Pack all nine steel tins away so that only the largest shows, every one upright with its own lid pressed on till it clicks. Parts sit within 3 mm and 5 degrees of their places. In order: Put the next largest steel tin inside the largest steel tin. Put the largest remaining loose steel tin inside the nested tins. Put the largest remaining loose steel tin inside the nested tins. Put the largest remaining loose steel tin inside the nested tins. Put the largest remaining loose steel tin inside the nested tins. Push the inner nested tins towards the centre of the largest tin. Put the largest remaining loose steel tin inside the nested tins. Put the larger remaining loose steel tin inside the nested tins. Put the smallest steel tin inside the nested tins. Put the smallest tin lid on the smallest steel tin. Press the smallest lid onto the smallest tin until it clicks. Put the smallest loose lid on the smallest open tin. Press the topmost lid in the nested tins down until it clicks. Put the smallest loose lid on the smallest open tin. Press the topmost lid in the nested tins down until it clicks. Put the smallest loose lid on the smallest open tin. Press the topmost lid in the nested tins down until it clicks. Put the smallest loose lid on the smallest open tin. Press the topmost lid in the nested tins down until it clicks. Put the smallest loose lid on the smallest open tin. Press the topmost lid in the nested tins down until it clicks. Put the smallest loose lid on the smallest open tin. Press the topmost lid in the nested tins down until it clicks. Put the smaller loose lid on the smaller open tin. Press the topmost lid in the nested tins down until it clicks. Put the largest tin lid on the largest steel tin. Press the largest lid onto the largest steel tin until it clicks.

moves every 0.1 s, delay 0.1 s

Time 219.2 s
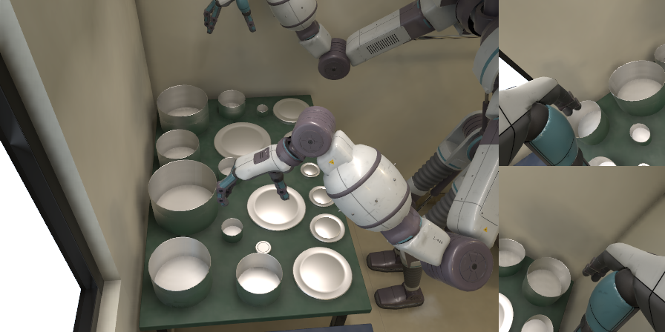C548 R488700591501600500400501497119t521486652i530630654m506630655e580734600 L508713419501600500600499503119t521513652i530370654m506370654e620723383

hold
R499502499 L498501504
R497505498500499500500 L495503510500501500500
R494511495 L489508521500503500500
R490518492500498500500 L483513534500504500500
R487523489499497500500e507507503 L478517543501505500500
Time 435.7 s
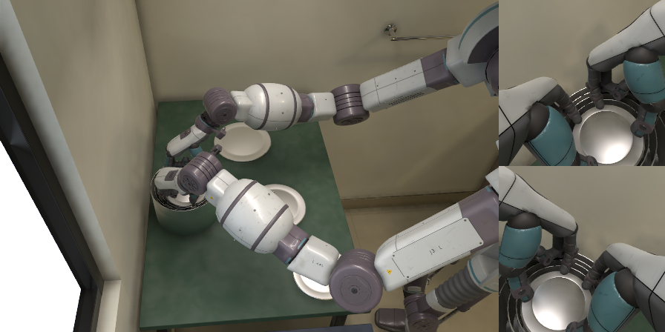C548 R456762478503597477401500489039t522517653i522600655m509555593e583736535 L453762459507598521595500469040t521483653i522400655m509446593e566734377

Ri500500499 L499515500t500501500
R498511499t499498500 L498510501
R498505499i499499500 L498504501t500502501
R498498499t499497501i499498500 L498498501
R498493500i500498500 L499493500t500502501
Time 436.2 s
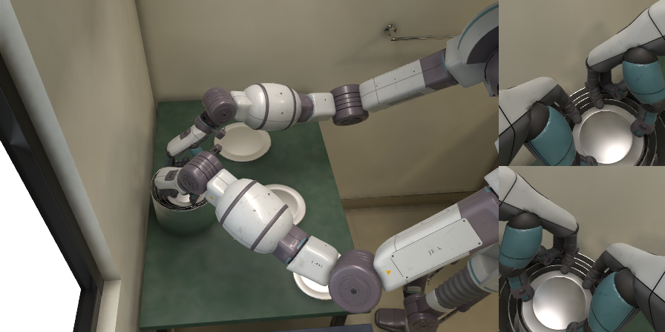C548 R456762478503597478401501489040t521517653i521600654m509555593e583736535 L453762459508598521595499469039t521483653i521400655m509446593e566735377

R499493500i500498500 L499493500501499501500t500502500
Ri500500501 L500493500
Rt500501500 Lt501500500
hold
Lt500499500
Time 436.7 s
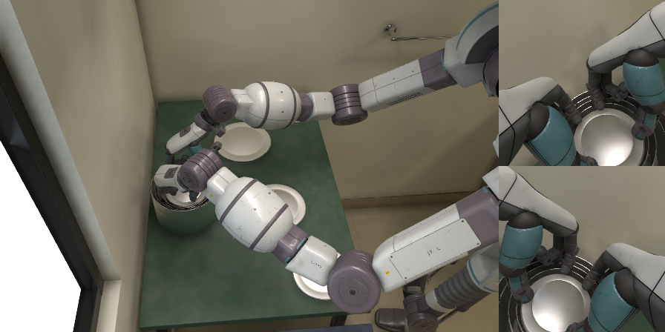C548 R456760478502597477401500490041t521515654i521600655m509555593e583736536 L453760459507597521595500470041t521484654i522401655m509446593e566735376

hold
R500502500 L500503500
R500503500 L500503500
L500503500
hold
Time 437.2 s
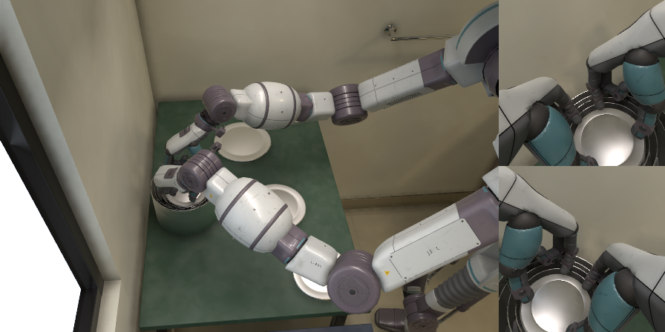C548 R456760478502597477401500490041t521516654i521599655m509555593e583736536 L453760459507597521595500470041t521484654i522401655m509446593e566735376

hold
R500495500t501499500i501502500 L500495500t500501500i500498500
R501488500t501495500i501505500 L501488500t500505500i500495500
R504479500t500492499i500508499 L505478499t500508500i500492500
R511477499t500490499i500510499 L511475499t500510500i500490500
R525481498t500489500i500511500 L525480497t500511500i500489500
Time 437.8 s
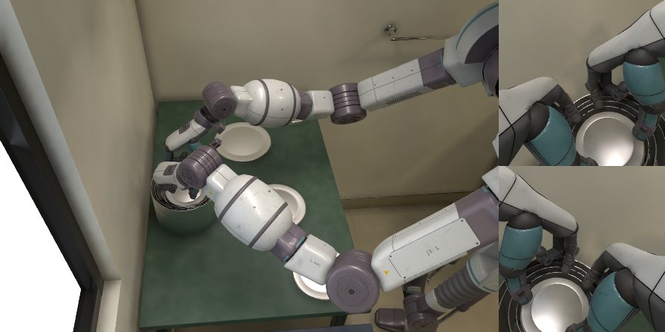C548 R456755478502597477401500490047t521512654i522604655m509555593e582735536 L453756459507597522595500470047t521488654i521396655m509446593e565734376

R539489496t500489500i500511500 L539488496t500511500i500489500e515512479
R547498496t500489500i500511500e528517519 L548499495t500512500i500490500
R547501495t500489500i500510500 L547501496t500511499i500491499
R536502497t500489499i500509499 L536503497t500510498i500491498
R523504497i500506498 L523504498t500507498i500492498
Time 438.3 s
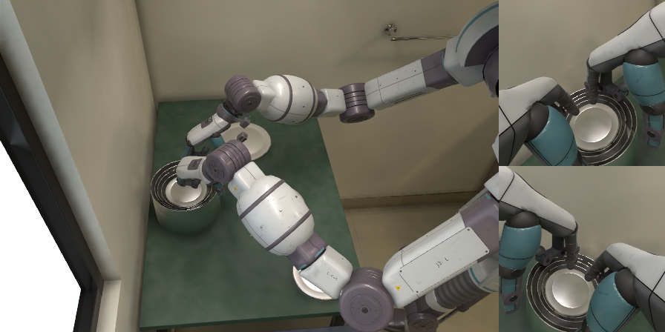C548 R475749476501597477401499490075t521493653i521624654m509555593e592740544 L472750457506597522595501470074t521506653i521378655m509446593e573739367

R509503499 L510503499
R503503499
R500502500
hold
hold
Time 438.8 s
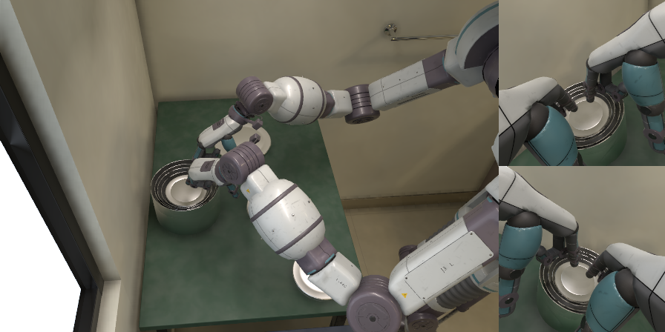C548 R481750476502597477401500490085t521487652i521629652m509555593e596743545 L478750457506597522595500470085t521513652i521370653m509446593e576742364

hold
R500499500 L500500500
R501499500 L501499500
hold
hold
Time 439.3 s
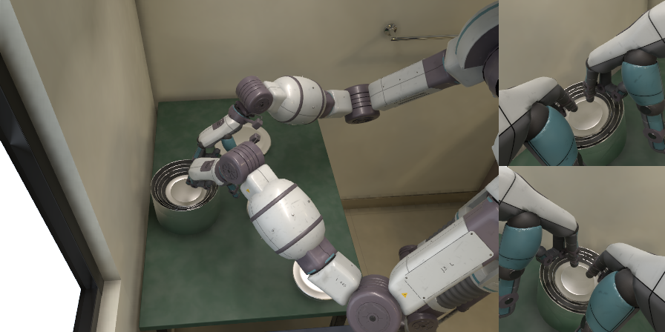C548 R481750476502597477401500490085t521487652i521629652m509555593e596743545 L478750457507597522595500470085t521513652i521370653m509446593e576742364

hold
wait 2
B500500495
B500500485
B500500471
R500500501 B499500458
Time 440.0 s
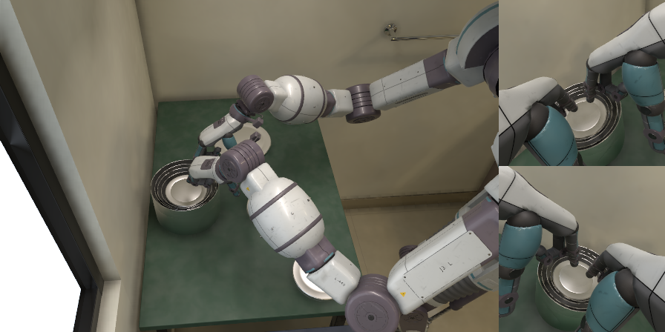C548 R481750478502597477400500491085t521487652i521629652m509555593e598743546 L478750460507597522595500468085t521513652i521370653m509446593e575742366

B499500446
B499500436
B499500429
B499501423
B499501420
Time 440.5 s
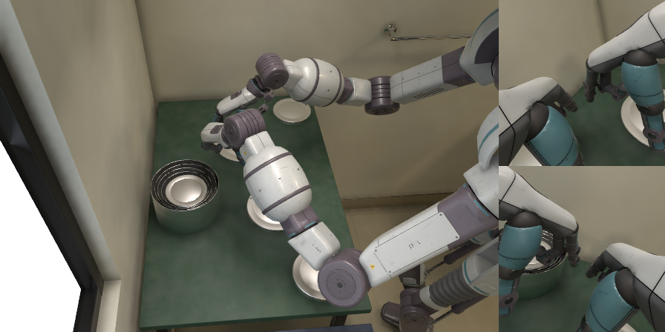C548 R492750514498597477401500511085t521487652i521629652m509555593e619743558 L485750497511597520587500450085t521513652i521370653m509446593e562742386

B499500419
B499500421
B499500424
B499500430
B499500439
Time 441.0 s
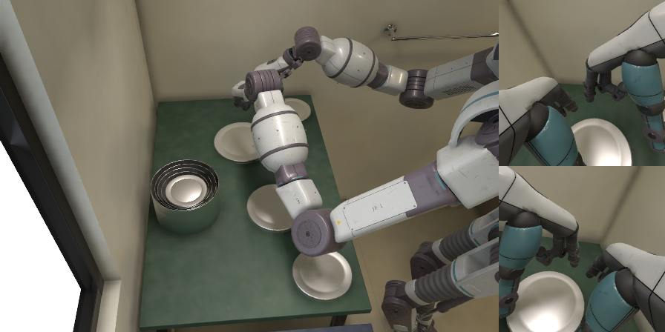C548 R519750561491597479408500538085t521487652i521629652m509555593e653743567 L507750546516597515570500428085t521513652i521370653m509446593e550742418

B499500450
B499500461
B499500474
B500500487
hold
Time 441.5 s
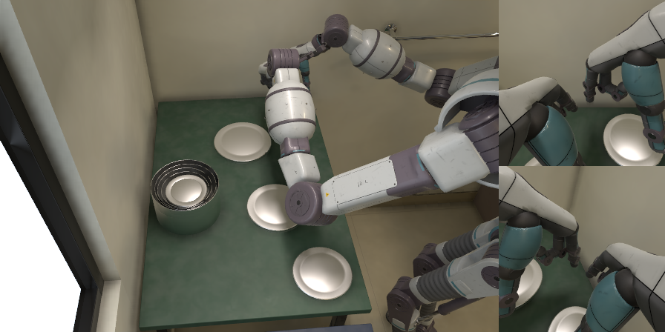C548 R541750584488597480415500553085t521487652i521629652m509555593e674743568 L527750571518598512556500417085t521513652i521370653m509446593e547742438

hold
hold
hold
hold
hold
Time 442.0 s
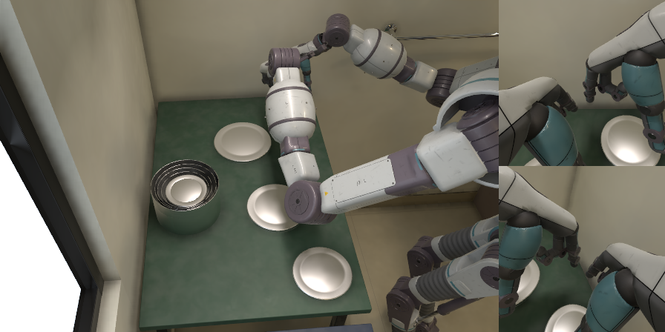C548 R541750585488597481415500553085t521487652i521629652m509555593e675743568 L527750572519597513556500417085t521513652i521370653m509446593e547742438

R503502503500502500500 L499503502500503500500
R506505505501505499500 L499506504500506501500
R509510507501510498500 L501510509499511502500
R512514507501513498500 L504513514500515503500
R514517508501516498500 L505516518500518503500
